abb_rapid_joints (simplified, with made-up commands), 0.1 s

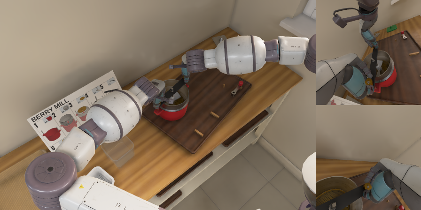R joints 113 21 -109 87 59 -74 97, 826 -3 179, 0 1 -100, 93 -36 0, 22, tips 21 36 154, 34 79 154, 9 78 155. L joints 116 53 -112 108 71 -42 33, 723 181 180, 1 1 -100, -86 52 0, 23, tips 22 -35 153, 34 -77 154, 9 -79 154. Torso joints 525. Base. Camera 65 381 1146, 54 -17 -82, -32 -95 -2
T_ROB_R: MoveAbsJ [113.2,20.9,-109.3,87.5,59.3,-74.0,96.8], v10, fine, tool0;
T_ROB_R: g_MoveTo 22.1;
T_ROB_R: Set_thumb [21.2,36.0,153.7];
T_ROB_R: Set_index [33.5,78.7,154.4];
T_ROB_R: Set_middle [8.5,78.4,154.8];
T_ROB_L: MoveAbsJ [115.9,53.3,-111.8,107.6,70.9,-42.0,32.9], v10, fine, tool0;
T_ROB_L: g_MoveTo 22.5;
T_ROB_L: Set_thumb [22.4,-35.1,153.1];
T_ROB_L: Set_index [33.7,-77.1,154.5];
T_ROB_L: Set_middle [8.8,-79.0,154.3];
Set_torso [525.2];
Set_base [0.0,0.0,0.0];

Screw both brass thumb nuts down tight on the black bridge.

T_ROB_R: MoveAbsJ [113.1,17.1,-109.5,83.7,62.0,-82.5,107.3], v200, fine, tool0;
T_ROB_R: g_MoveTo 7.4;
T_ROB_R: Set_thumb [22.2,42.8,151.8];
T_ROB_R: Set_index [33.0,75.8,153.7];
T_ROB_R: Set_middle [8.5,75.1,153.6];
T_ROB_L: MoveAbsJ [115.1,53.3,-111.0,103.4,87.8,-38.6,6.6], v200, fine, tool0;
T_ROB_L: g_MoveTo 7.9;
T_ROB_L: Set_thumb [21.4,-39.8,152.1];
T_ROB_L: Set_index [33.4,-76.0,154.1];
T_ROB_L: Set_middle [8.8,-76.2,153.4];
Set_base [0.2,-0.1,0.0];
